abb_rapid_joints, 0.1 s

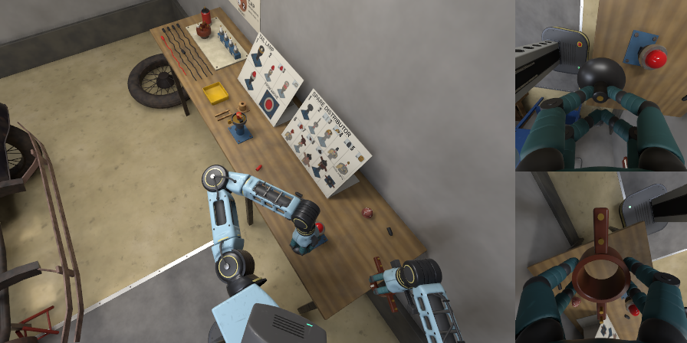R joints 112 19 -97 86 111 -91 -93, 486 -33 246, -1 1 -100, -93 36 1, 58, tips 19 -37 131, 19 37 131, -19 40 131, -19 -39 131. L joints 114 78 -94 139 111 -87 -108, 338 202 221, 4 -21 -98, 98 17 0, 13, tips 19 14 130, 19 -15 131, -19 -4 128, -19 5 128. Torso joints 725. Base. Camera 62 67 1219, 24 42 -87, 87 -50 0
T_ROB_R: MoveAbsJ [112.2,19.5,-97.1,86.0,110.6,-91.3,-93.4], vmax, fine, tool0;
T_ROB_R: g_MoveTo 58.2;
T_ROB_R: Set_thumb [18.7,-36.9,130.5];
T_ROB_R: Set_index [18.6,37.5,131.1];
T_ROB_R: Set_middle [-18.6,39.8,131.1];
T_ROB_R: Set_ring [-18.6,-39.5,131.1];
T_ROB_L: MoveAbsJ [113.8,78.1,-94.4,139.1,110.6,-86.7,-107.9], vmax, fine, tool0;
T_ROB_L: g_MoveTo 12.7;
T_ROB_L: Set_thumb [19.0,13.6,129.6];
T_ROB_L: Set_index [18.6,-15.4,130.5];
T_ROB_L: Set_middle [-18.6,-4.3,127.8];
T_ROB_L: Set_ring [-18.6,5.3,127.8];
Set_torso [725.2];
Set_base [0.0,0.0,0.0];

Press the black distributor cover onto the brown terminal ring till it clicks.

T_ROB_R: MoveAbsJ [111.8,16.6,-94.0,83.9,110.5,-93.6,-108.5], vmax, fine, tool0;
T_ROB_R: g_MoveTo 42.8;
T_ROB_R: Set_thumb [18.6,-22.3,128.5];
T_ROB_R: Set_index [20.6,13.5,126.1];
T_ROB_R: Set_middle [-16.6,11.9,125.2];
T_ROB_R: Set_ring [-16.6,-12.5,126.1];
T_ROB_L: MoveAbsJ [113.8,78.0,-94.4,139.0,110.8,-87.0,-107.8], vmax, fine, tool0;
T_ROB_L: g_MoveTo 0.0;
T_ROB_L: Set_thumb [19.0,-11.5,115.6];
T_ROB_L: Set_index [17.6,24.6,102.5];
T_ROB_L: Set_middle [-18.6,26.3,104.1];
T_ROB_L: Set_ring [-18.6,-25.2,105.0];
Set_base [0.0,0.2,0.0];
